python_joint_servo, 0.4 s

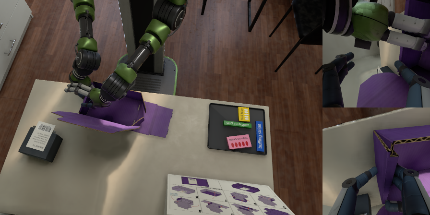R joints -16 -8 93 -36 -82 -55, 459 -178 33, 36 11 -93, 9 98 15, 5, tips 0 -4 144, 12 18 145, -12 18 145. L joints -28 16 70 25 -69 -79, 498 -181 136, -8 -92 -37, 21 35 -91, 92, tips 0 51 147, 12 -58 146, -12 -58 146. Torso joints 757. Base. Camera 879 194 1034, -39 -3 -92, -12 99 2
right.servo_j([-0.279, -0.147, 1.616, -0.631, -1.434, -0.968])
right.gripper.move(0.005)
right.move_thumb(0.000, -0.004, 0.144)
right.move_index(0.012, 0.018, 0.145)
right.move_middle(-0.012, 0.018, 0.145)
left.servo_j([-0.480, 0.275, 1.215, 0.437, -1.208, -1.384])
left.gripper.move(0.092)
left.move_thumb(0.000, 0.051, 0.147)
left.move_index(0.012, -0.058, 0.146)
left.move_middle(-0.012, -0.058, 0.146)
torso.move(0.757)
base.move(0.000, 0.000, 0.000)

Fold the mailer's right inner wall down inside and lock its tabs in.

right.servo_j([-0.276, -0.146, 1.619, -0.628, -1.436, -0.973])
right.gripper.move(0.000)
right.move_thumb(0.000, 0.005, 0.140)
right.move_index(0.012, 0.013, 0.143)
right.move_middle(-0.012, 0.010, 0.142)
left.servo_j([-0.475, 0.280, 1.165, 0.442, -1.174, -1.408])
left.gripper.move(0.126)
left.move_thumb(0.000, 0.090, 0.134)
left.move_index(0.012, -0.057, 0.147)
torso.move(0.756)
